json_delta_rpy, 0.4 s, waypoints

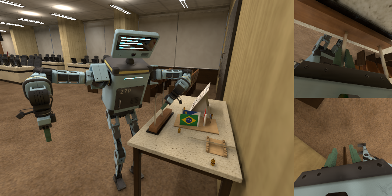R 357 -599 160, 0 0 -100, -100 -4 0, 38. L 300 197 130, -43 -39 -81, 67 -74 0, 11. Base. Camera 1129 -535 568, -78 54 -31, 56 83 2

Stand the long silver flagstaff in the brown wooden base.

{"right": {"position": {"x": -0.1, "y": 0.0, "z": 0.0}}, "left": {"position": {"x": 0.0, "y": 0.0, "z": -11.9}, "rotation": {"roll": 0.0, "pitch": 0.1, "yaw": 0.0}, "grip": 0.07}}
